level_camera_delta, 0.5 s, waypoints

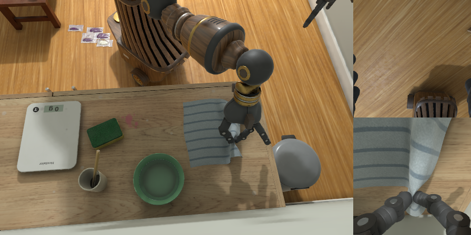R 175 638 197, 1 92 -39, 99 4 10, 0, tips 0 -9 146, 23 87 141, 0 8 148, -23 89 140. L 582 723 758, 0 100 0, -65 0 -76, 126, tips 0 76 145, 23 -74 147, 0 -74 147, -23 -74 147. Camera 713, 2 93 38, 100 -2 0

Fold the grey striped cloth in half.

R464520481493512430500t500510496i500506496m500487495r500504497 L500500500500500500500
